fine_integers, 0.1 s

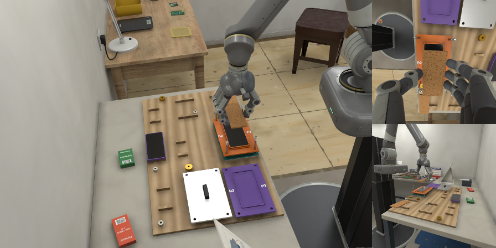R 462 19 148, 3 0 -100, 99 15 3, 52, tips 0 -39 176, 30 37 178, 0 37 178, -30 37 178. Base. Camera 560 1025 966, 6 -76 -65, -100 -2 -7
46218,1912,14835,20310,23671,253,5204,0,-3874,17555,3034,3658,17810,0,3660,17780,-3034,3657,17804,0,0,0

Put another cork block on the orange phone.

46249,2021,13926,20332,23685,362,3735,0,-3172,17415,3034,3251,17743,0,3260,17710,-3034,3250,17736,-11,0,0
